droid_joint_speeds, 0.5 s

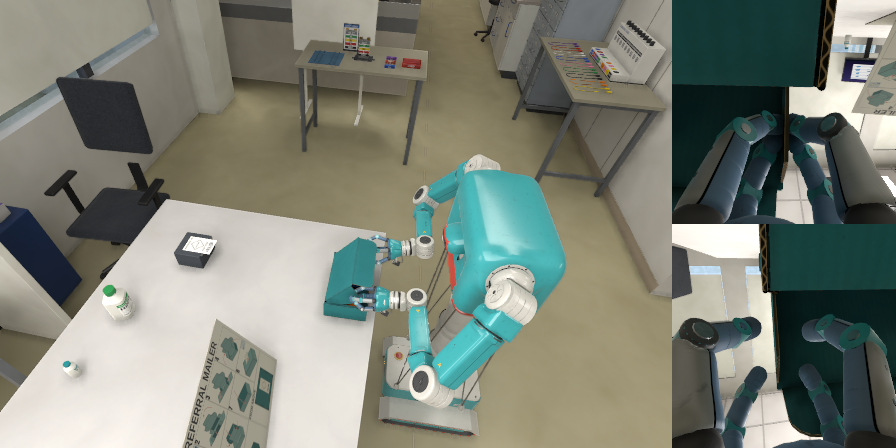R joints 27 28 -77 121 -50 -83 37, 402 -76 1011, 98 13 -14, 0 72 70, 47, tips 0 -32 122, 28 0 123, 0 28 123, -30 0 122. L joints 30 37 -76 122 -46 -86 46, 437 143 1008, 99 -1 -14, -9 69 -72, 2, tips 0 8 122, 6 0 122, 0 -7 122, -8 0 122. Torso joints 567. Base. Camera 415 871 2097, 9 -70 -71, -99 -14 2

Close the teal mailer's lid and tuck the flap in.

[0.08, 0.64, -0.10, 0.38, 0.16, 0.52, 0.20, 0.27, 0.000, -0.015, 0.004, 0.026, 0.000, 0.001, 0.000, 0.027, 0.001, -0.011, 0.000, 0.007, 0.00, 0.00, 0.00, 0.01, 0.01, 0.00, -0.01, 1.00, 0.000, 0.000, 0.000, 0.000, 0.000, 0.000, 0.000, 0.000, -0.002, 0.000, 0.000, 0.000, -0.003, 0.000, 0.000, 0.000]
